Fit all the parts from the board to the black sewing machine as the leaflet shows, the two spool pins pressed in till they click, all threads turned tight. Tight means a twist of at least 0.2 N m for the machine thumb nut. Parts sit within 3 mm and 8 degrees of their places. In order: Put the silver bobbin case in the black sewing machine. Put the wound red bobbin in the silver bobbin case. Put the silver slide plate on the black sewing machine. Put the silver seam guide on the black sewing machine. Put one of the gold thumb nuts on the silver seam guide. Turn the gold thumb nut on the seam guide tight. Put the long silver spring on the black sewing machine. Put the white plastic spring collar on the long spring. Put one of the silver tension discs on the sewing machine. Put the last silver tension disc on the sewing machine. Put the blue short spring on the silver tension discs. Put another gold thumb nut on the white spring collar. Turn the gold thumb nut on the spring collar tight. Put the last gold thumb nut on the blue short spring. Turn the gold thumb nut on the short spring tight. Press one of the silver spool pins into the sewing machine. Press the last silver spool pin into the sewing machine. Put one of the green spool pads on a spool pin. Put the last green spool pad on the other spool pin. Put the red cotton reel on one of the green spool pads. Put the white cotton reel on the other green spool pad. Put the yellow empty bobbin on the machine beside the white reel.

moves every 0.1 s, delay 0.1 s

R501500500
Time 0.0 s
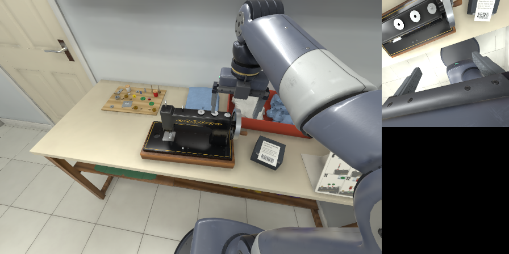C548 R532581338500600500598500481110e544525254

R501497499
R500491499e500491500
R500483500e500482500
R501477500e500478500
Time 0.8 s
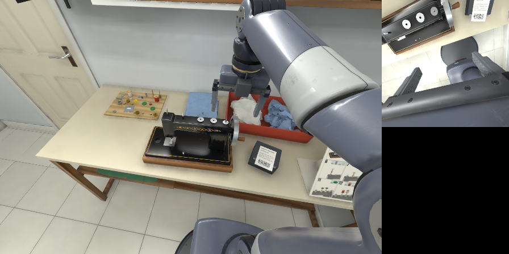C548 R532579338500600500598500481110e544525254

R501479500e500479500
R501483499e500479499
R500491499e500484499
hold
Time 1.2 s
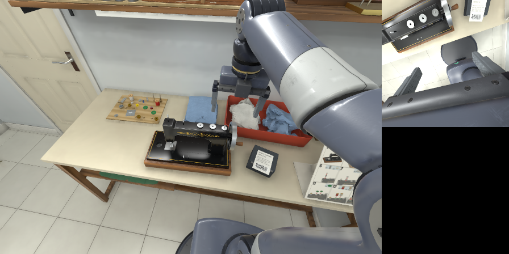C548 R532580338500600500598500481110e544526254

hold
hold
hold
hold
B502505502
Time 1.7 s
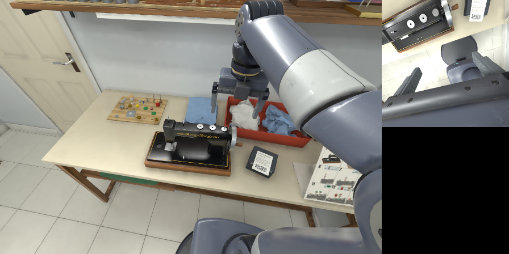C548 R532581338500600500598500481110e544525254

B505517507
B509529512
B510534513
B508526510
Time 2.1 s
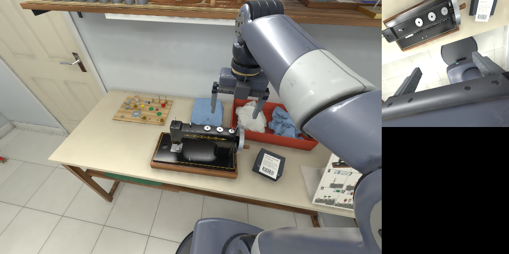C548 R532581338500600500598500481110e544525254

B503511504
B502505501
B504511500
B507521500
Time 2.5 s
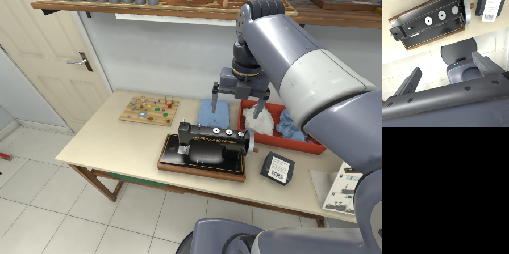C548 R532581338499600500598501481110e544525254

R497500502 B510531500
B512538500
B515545500
B517549500
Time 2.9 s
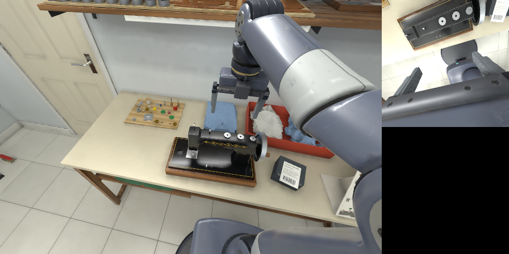C548 R532581338500600500598500481110e544525254

B519555500
B519559500
B520564500
B522566500
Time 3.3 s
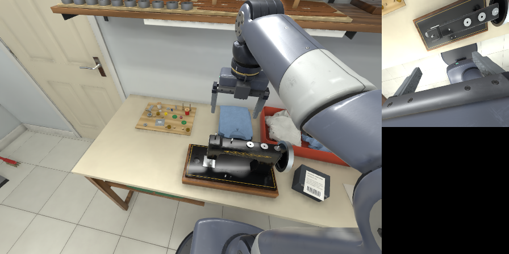C548 R532581338499600500598501481110e547525253

B522566500
B522566501
B522566501
B521564500
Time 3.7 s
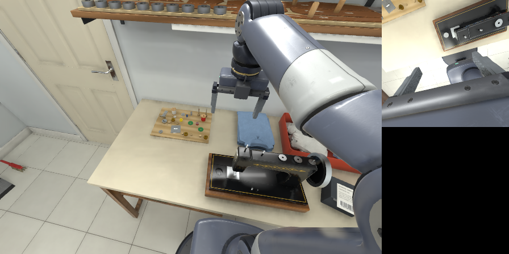C548 R532581338500600500598500481110e547525252

B520561500
B519557500
B517552500
B515546500
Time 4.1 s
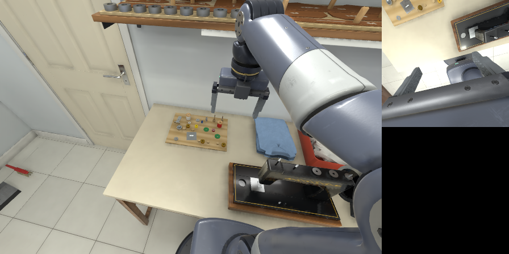C548 R532581338500600500598500481110e544525254

B513539500
B511533500
B508525500
B506516500
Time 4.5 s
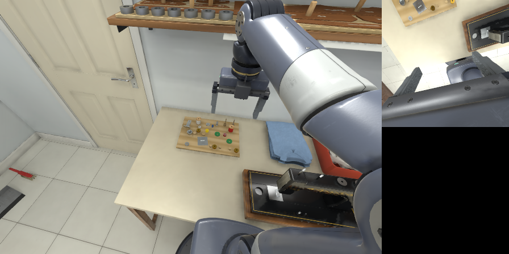C548 R532581338500600500598500481110e546525253

B503508500
hold
hold
hold
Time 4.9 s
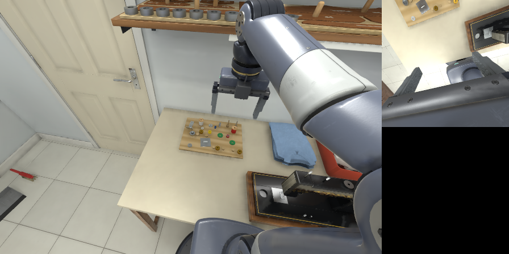C548 R532581338500600500598500481110e544525254

hold
R497510507501505500460
R494522516502511500460
R491533525503517499460
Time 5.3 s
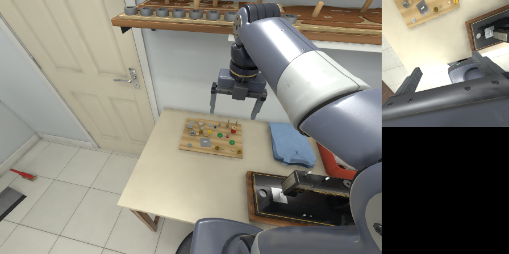C548 R530585341500600501596501473100e544525257

R489538529503520498460
R487542531503522498460
R487543532504523498462
R488544532504523498500
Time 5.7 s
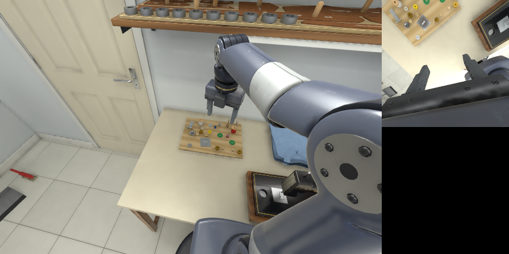C548 R525601352503600504585499447069e542526267

R488544532504523498500
R488542532504523498500
R487542531503522498500
R488543531503522497500
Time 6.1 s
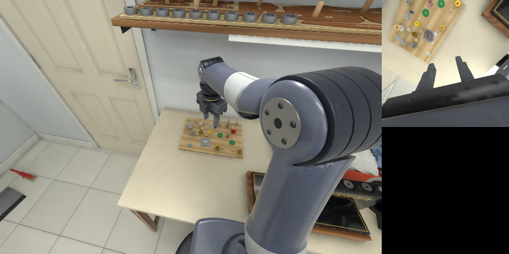C548 R520620366509599507562500422044e536530284

R488543531503522497500
R488542531502523497500
R488542531502523497500
R488542530502522496500
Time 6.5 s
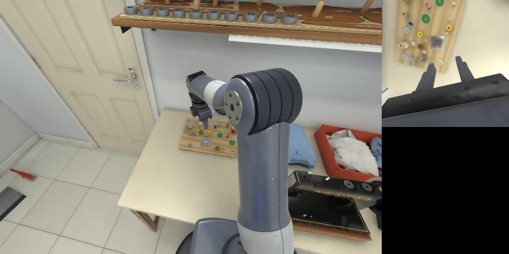C548 R514641382517598504528499404044e527545307

R488542529502522496500
R488542530501523496500
R488542529501523497500
R488542529501522497500
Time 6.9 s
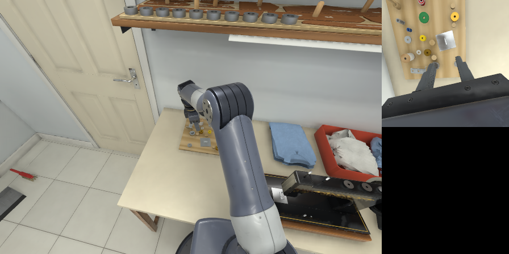C548 R509657393523597499498499400044e521559320

R488539527500521497500
R490532522500517497500
R493523516500512498500
R497511508501506499500
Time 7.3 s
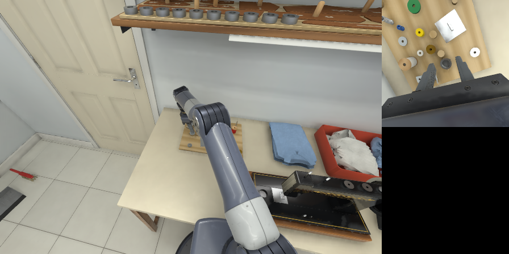C548 R504673404526596491471500404044e516584333

R500502501501502500500
hold
hold
hold
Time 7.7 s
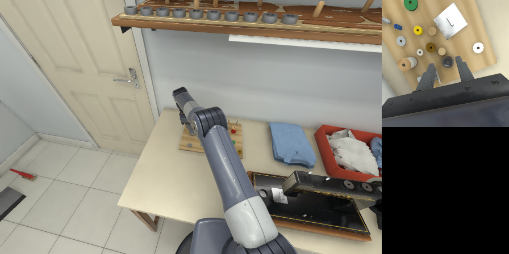C548 R503675405526596491467500406044e515590335

hold
hold
R501498499
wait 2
R501499498
hold
R501503498
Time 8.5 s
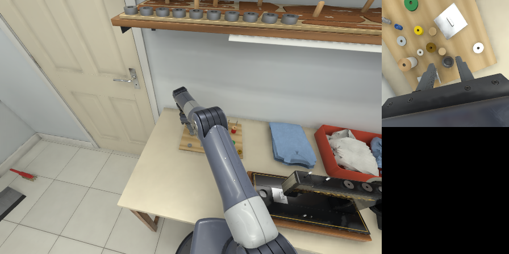C548 R503675405526596491467500406044e515589335

R501510498
R501516498
R501516498
R501514498500500501500
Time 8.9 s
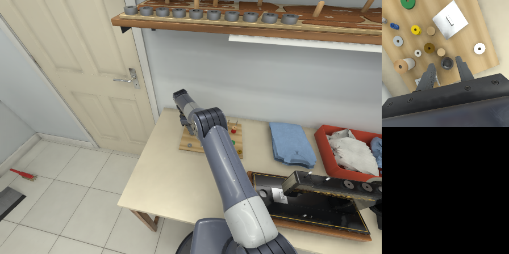C548 R503679405526596491467500406044e515591336

R500513499
R501510499
hold
R501499499
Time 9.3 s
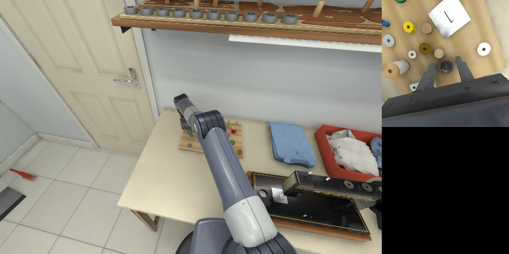C548 R503685404526596491467500406044e515595337

R500499499500500500481
hold
hold
hold
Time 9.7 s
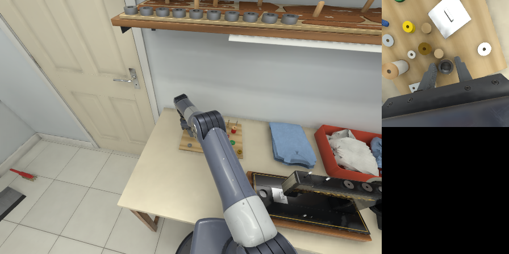C548 R503685404526596491467500406031e515595337

hold
hold
R501497498
R502487497
R505477494500499500500
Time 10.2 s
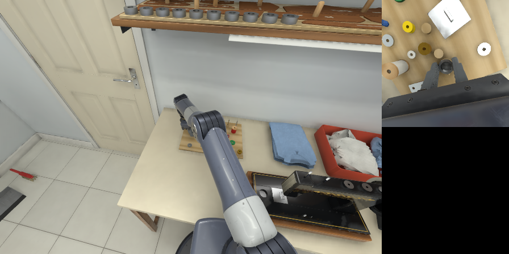C548 R503685404526596491467500406030e515595336

R515476482
R526482467500498500500
R533487459500498500500
R535490457500498500500
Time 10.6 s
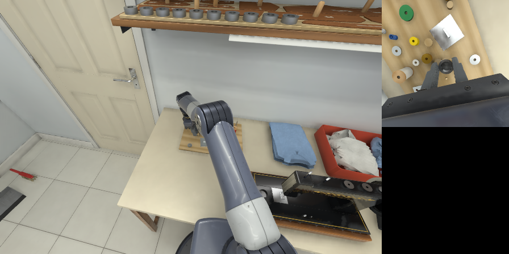C548 R509677397526596491469500405030e518579332

R534494457499498500500
R534496457499498500500
R535497458500498500500
R536496457500498500500
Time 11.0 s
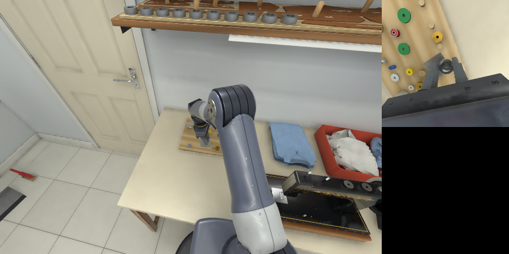C548 R524674379526596492472500404030e526561323

R535495457499498500500
R534494458499498500500
R535493457500498500500
R535492457500498499500
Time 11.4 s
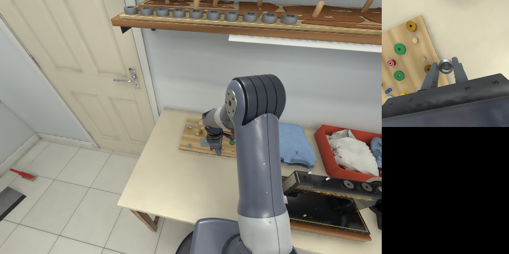C548 R539673361526596493475500403030e534549314

R533491458499497499500
R533490458
R533488458500498500500
R533487458500498500500
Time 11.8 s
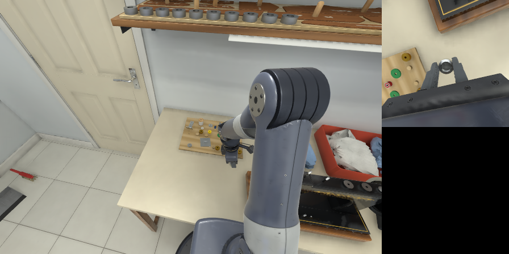C548 R554669343527596494478500402030e541540303

R534488458500498500500
R534491459500498500500
R533499460499498500500
R531506463499498499500
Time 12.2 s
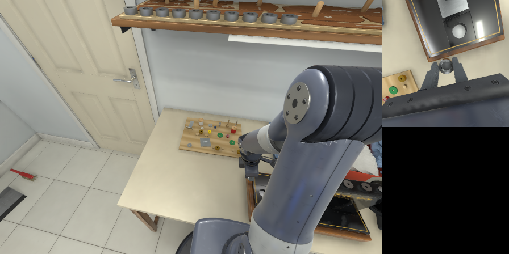C548 R570664324526596495482500402030e550532288

R524507472500498499500
R517505481
R510503489
R505501494
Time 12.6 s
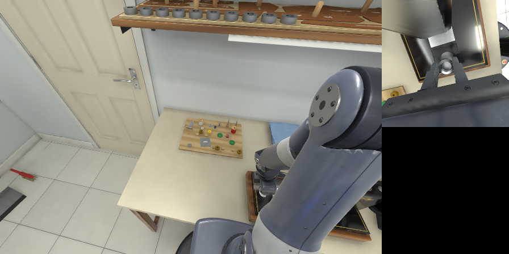C548 R579667313527596496484500401030e555532286

R502500498
hold
hold
hold
hold
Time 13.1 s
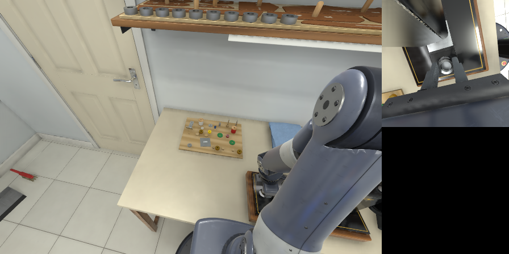C548 R580667312527596496484500401030e555532286

hold
R500500501
hold
R500500500
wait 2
R501505501
R501511502
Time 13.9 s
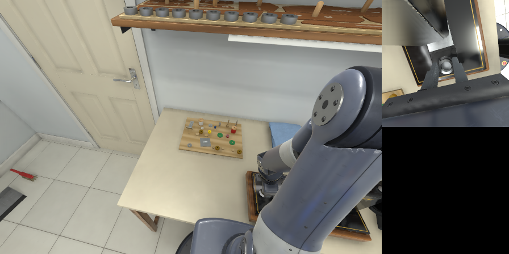C548 R580667312527596496484500401030e555532286

R501511502
R500508500
R501505499
R502504499
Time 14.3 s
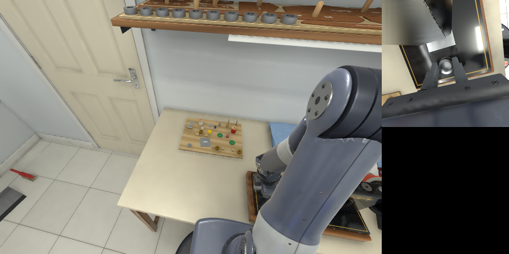C548 R580672313527596496484500401030e557535292

R502504499
R500504499
R500504500
R500503500
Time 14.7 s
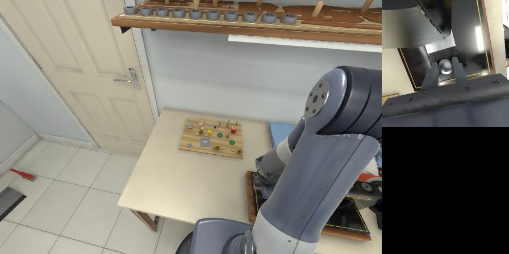C548 R581674313527596496484500401030e558536294

R500502499
R500501499500500500510
R500500499499500500508
hold
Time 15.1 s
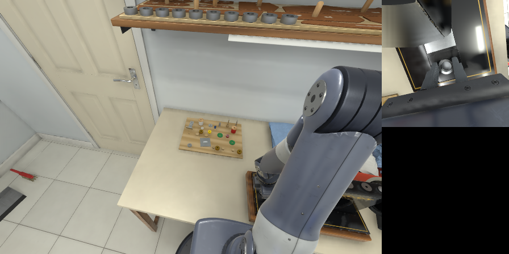C548 R581675313527596495484500401034e558536295

hold
hold
hold
R500489503
R498479509
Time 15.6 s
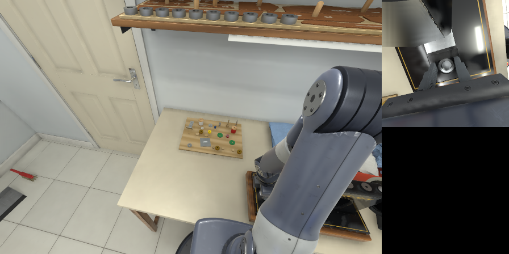C548 R581674313527596495484499401038e557535293

R492480526
R488488543500500500494
R485494552
R485499552
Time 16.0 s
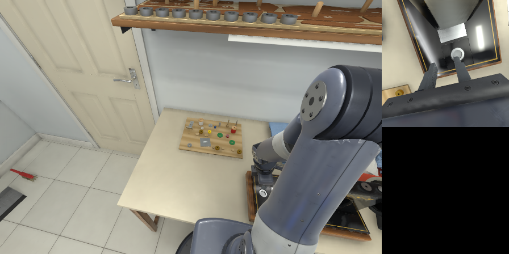C548 R577667327527596495484499401032e552535294

R486504553
R486508553
R487510553
R487510553
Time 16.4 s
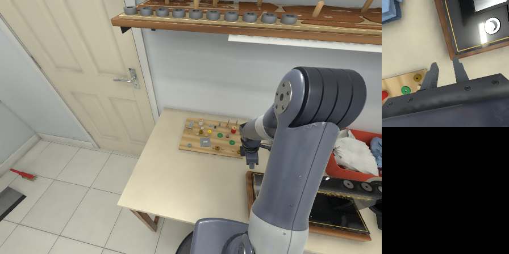C548 R570669350527596494484499401032e549543308

R487509553
R487508552
R487506553
R487505553501500500500
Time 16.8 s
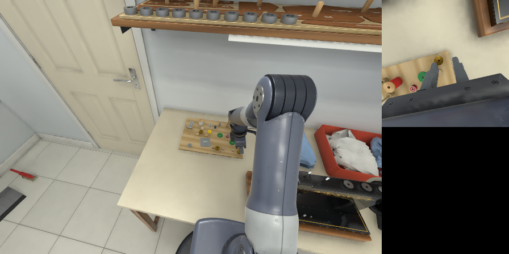C548 R565673370527596494484499401032e547552318

R487504553
R487504549
R489503540
R493501528
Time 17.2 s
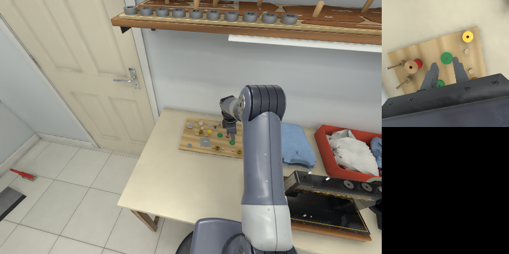C548 R558675395527596494484499401032e543569331

R497499515
hold
hold
hold
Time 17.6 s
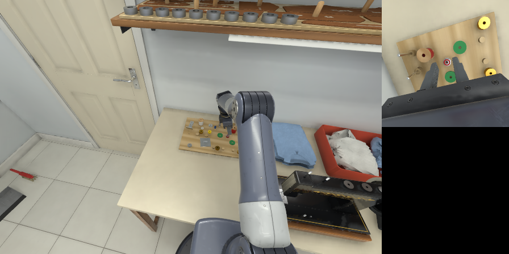C548 R557676401527596495484499401032e543572333

hold
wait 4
R501507499
R501514499
R501516499
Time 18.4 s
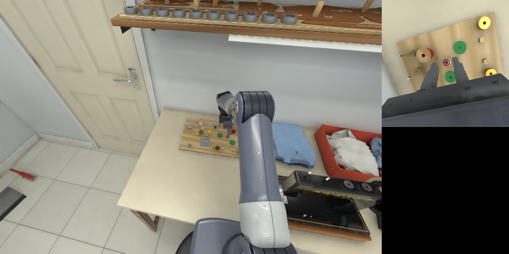C548 R557677401527596495484499401032e543573333

R500515499501501500500
R500514499
R500512499
R501507499
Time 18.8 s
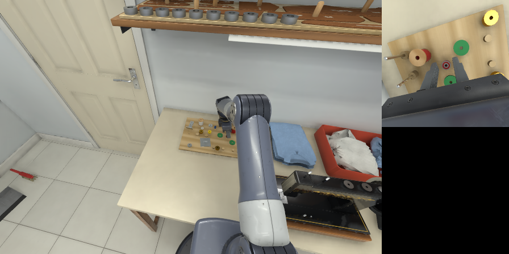C548 R557684400527596495483500401032e543577335

hold
hold
R500499499500499500483
R500499499
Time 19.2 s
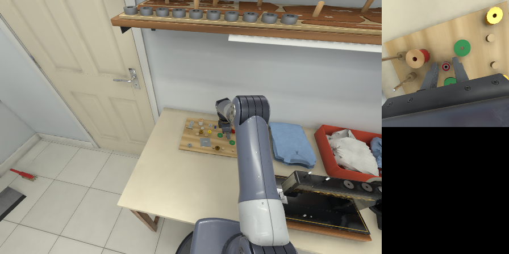C548 R557686400527596495483500401032e543578336

hold
hold
R501497499
R501487498
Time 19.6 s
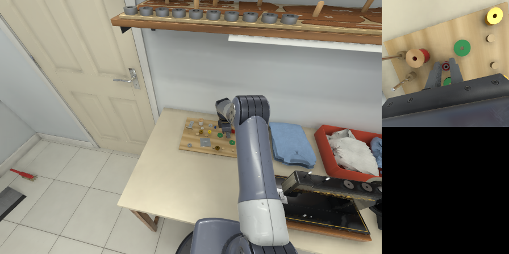C548 R557686400527596495484500401019e543578336

R502478494
R506479478
R510486461
R513489452
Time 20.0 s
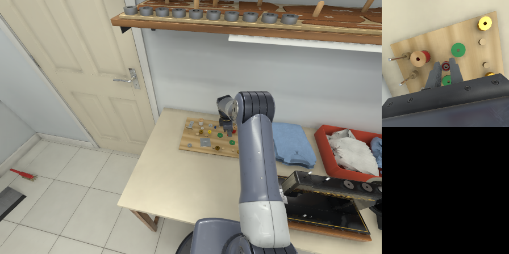C548 R558679396527596496484500401019e543571332

R514489450
R513489451
R513489451
R513488451
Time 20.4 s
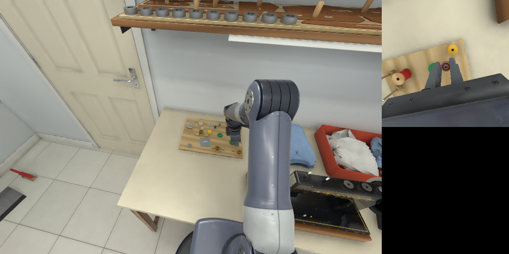C548 R564674373527596496484500401019e547552318

R513487451
R513486451
R512485452
R512486452
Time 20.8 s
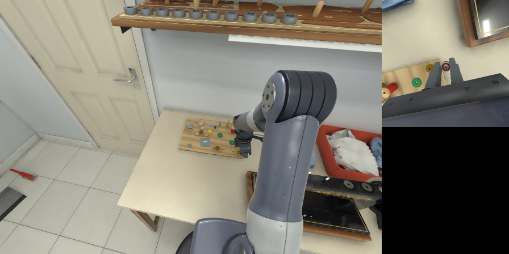C548 R570669352527596496484500401019e550541305

R513488451
R514495450
R514503451
R513508453
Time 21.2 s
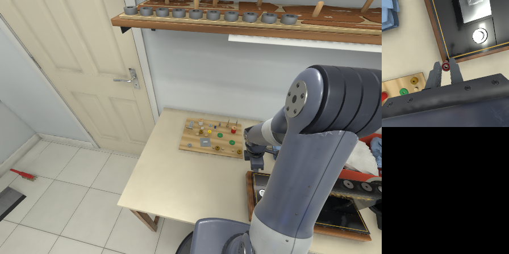C548 R575665334527596496484500401019e552535295

R512509456
R509508466
R506505477
R503503487
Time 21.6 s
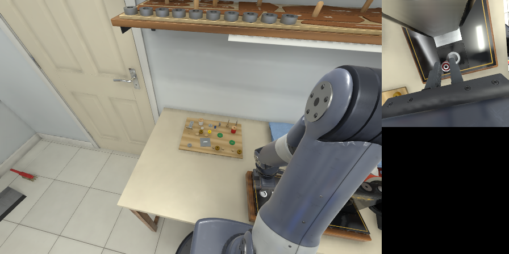C548 R580669315527596496484500401019e556533289

R502501494
R501500497
hold
hold
